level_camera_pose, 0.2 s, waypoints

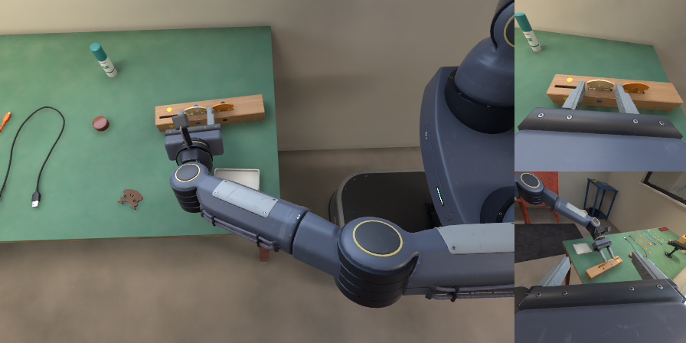R 96 387 534, -57 34 -74, -81 -37 45, 110. L -147 643 386, -12 41 90, 99 1 13, 53. Camera 694, -1 93 36, 100 1 0
R524597383443534426419463545110 L463661347488541590599501513053

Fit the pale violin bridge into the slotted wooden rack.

L464660345488541590599501513062
